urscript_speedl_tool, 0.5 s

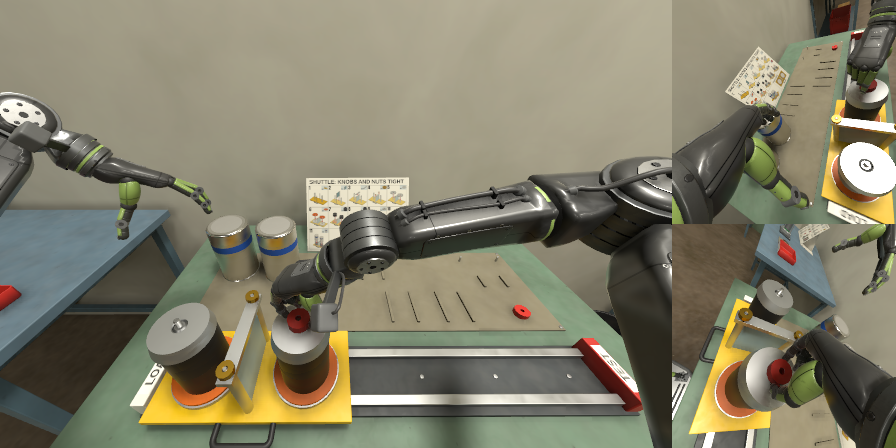R -67 371 239, -2 100 0, -94 -2 33, 25, tips 15 19 124, 14 74 125, 7 45 70, -10 42 62, -21 41 55. L -330 252 369, 15 97 -19, -77 -1 -64, 96, tips 15 24 116, 21 -118 116, 4 -119 118, -13 -119 114, -28 -116 94. Base. Head 0 34. Camera 622, 0 57 82, 100 0 0

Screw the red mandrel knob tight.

speedl(in_tool([0.000, 0.000, 0.000, 0.00, 0.00, 0.00]), a=5) # right
rq_move(211) # right
set_thumb([-0.047, 0.019, 0.001]) # right
set_index([0.043, -0.018, 0.000]) # right
set_middle([0.000, 0.000, 0.000]) # right
set_ring([0.000, 0.000, 0.000]) # right
set_little([0.000, 0.000, 0.000]) # right
speedl(in_tool([0.000, 0.000, 0.000, 0.00, 0.00, 0.00]), a=5) # left
rq_move(0) # left
set_thumb([0.000, 0.000, 0.000]) # left
set_index([0.000, 0.000, 0.000]) # left
set_middle([0.000, 0.000, 0.000]) # left
set_ring([0.000, 0.000, 0.000]) # left
set_little([0.000, 0.000, 0.000]) # left
set_base([0.000, 0.000, 0.000])
set_head([0.00, 0.00])
